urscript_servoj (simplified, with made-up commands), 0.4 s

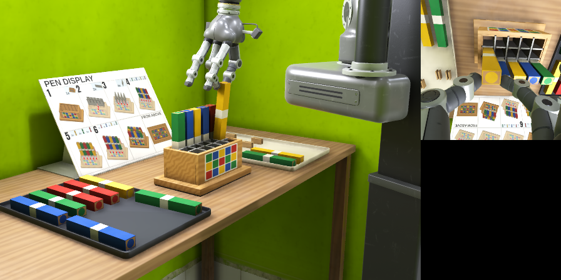R joints 32 18 48 126 -28 44 -96, 481 99 264, 6 7 -100, -37 93 4, 24, tips 0 -25 176, 30 105 171, 0 23 178, -30 106 171. Torso joints 837. Base. Camera -644 863 433, 82 -53 -24, -54 -84 0
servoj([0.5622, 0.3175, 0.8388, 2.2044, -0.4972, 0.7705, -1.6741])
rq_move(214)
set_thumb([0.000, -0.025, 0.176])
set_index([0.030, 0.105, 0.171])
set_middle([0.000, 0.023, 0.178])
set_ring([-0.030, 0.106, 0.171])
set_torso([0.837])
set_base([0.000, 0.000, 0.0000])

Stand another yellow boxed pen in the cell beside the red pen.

servoj([0.4865, 0.3179, 0.7053, 2.3819, -0.5280, 0.2653, -1.4176])
rq_move(239)
set_thumb([0.000, -0.022, 0.175])
set_middle([0.000, 0.017, 0.177])
set_ring([-0.030, 0.106, 0.170])
